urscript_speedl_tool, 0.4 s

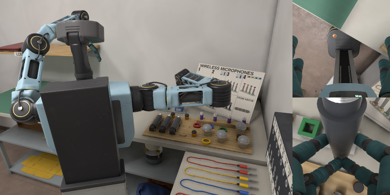R 178 532 1198, 3 78 63, 100 4 -9, 28, tips 19 -22 130, 19 22 131, -19 6 126, -19 -4 126. L -342 263 1158, 0 100 0, 99 0 14, 112, tips 19 66 131, 19 -66 131, -19 -66 131, -19 66 131. Base. Camera 1441, -3 40 91, 100 6 0

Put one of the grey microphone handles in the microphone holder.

speedl(in_tool([0.027, -0.007, 0.066, -0.02, 0.42, -0.07]), a=5) # right
rq_move(225) # right
set_thumb([0.000, 0.000, 0.000]) # right
set_index([0.000, 0.000, 0.000]) # right
set_middle([0.000, 0.000, 0.000]) # right
set_ring([0.000, 0.000, 0.000]) # right
speedl(in_tool([0.000, 0.000, 0.000, 0.00, 0.00, 0.00]), a=5) # left
rq_move(0) # left
set_thumb([0.000, 0.000, 0.000]) # left
set_index([0.000, 0.000, 0.000]) # left
set_middle([0.000, 0.000, 0.000]) # left
set_ring([0.000, 0.000, 0.000]) # left
set_base([0.000, 0.000, 0.000])
